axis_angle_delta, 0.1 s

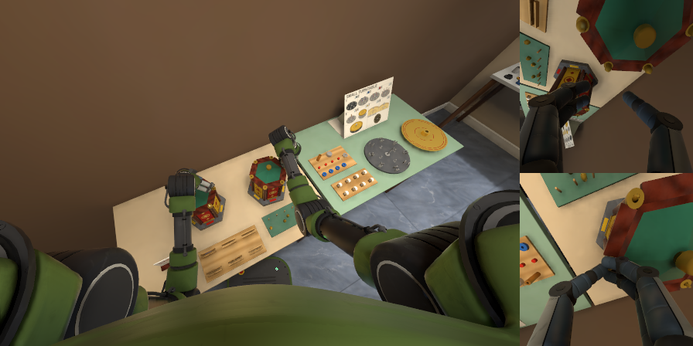R 603 -171 1018, -1 6 -100, -16 98 6, 0, tips 0 -6 143, 12 2 144, -12 2 144. L 478 219 1099, 32 -27 -91, 64 77 0, 46, tips 0 32 146, 12 -31 146, -12 -31 147. Base. Head -3 60. Camera 98 -5 1822, 50 -3 -87, -5 -100 0

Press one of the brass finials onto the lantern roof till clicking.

right position: -1.2 0.3 4.2; rotation: -0.01 0.77 0.64 0.1; gripper: 2.5; thumb: 0.0 -1.7 0.2; index: 0.0 1.8 0.3; middle: 0.0 1.8 0.3
left position: 0.2 0.0 0.0; gripper: 4.6; thumb: 0.0 0.0 0.0; index: 0.0 0.0 0.0; middle: 0.0 -0.1 0.0
base: 0.0 0.0 0.0
